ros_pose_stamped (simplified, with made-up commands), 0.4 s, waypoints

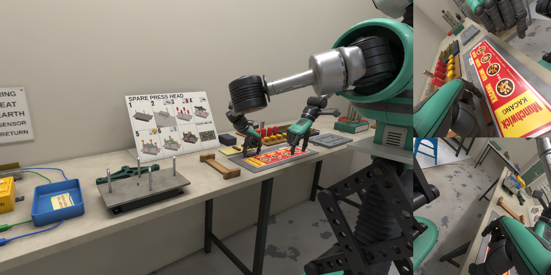R 308 11 67, 1 0 -100, 0 100 0, 40, tips 15 9 125, 15 84 126, 6 43 74, -10 41 66, -22 39 60. L 472 119 18, 1 0 -100, -2 100 0, 42, tips 15 -9 124, 15 -87 125, 6 -44 74, -10 -41 66, -22 -39 59. Base. Camera -264 884 424, 78 -54 -31, -56 -83 3
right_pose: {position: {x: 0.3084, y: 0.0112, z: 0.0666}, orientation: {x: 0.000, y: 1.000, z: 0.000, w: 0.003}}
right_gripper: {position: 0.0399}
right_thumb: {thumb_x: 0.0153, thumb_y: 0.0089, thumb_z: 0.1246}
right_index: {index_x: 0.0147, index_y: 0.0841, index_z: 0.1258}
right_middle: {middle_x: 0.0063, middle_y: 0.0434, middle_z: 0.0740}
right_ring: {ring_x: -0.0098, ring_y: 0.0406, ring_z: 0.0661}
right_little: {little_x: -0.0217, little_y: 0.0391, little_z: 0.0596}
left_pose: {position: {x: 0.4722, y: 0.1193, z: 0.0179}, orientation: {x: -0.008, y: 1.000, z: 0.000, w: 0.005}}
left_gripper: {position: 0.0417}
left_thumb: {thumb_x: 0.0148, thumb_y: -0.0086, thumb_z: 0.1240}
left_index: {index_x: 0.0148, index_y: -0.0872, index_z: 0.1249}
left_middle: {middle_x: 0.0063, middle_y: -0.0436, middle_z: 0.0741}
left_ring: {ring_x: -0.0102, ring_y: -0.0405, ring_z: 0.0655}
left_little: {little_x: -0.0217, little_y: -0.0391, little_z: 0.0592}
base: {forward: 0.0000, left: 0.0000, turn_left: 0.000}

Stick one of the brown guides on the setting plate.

right_pose: {position: {x: 0.3085, y: 0.0112, z: 0.0666}, orientation: {x: 0.005, y: 1.000, z: 0.002, w: 0.002}}
right_gripper: {position: 0.0387}
right_thumb: {thumb_x: 0.0149, thumb_y: 0.0094, thumb_z: 0.1246}
right_index: {index_x: 0.0148, index_y: 0.0841, index_z: 0.1258}
right_middle: {middle_x: 0.0063, middle_y: 0.0435, middle_z: 0.0733}
right_ring: {ring_x: -0.0098, ring_y: 0.0406, ring_z: 0.0655}
right_little: {little_x: -0.0214, little_y: 0.0394, little_z: 0.0589}
left_pose: {position: {x: 0.4723, y: 0.1199, z: 0.0290}, orientation: {x: -0.008, y: 1.000, z: 0.000, w: 0.005}}
left_gripper: {position: 0.0146}
left_thumb: {thumb_x: 0.0154, thumb_y: -0.0205, thumb_z: 0.1241}
left_index: {index_x: 0.0158, index_y: -0.0742, index_z: 0.1249}
left_middle: {middle_x: 0.0063, middle_y: -0.0435, middle_z: 0.0692}
left_ring: {ring_x: -0.0102, ring_y: -0.0405, ring_z: 0.0610}
left_little: {little_x: -0.0204, little_y: -0.0393, little_z: 0.0560}
base: {forward: 0.0000, left: 0.0004, turn_left: 0.000}
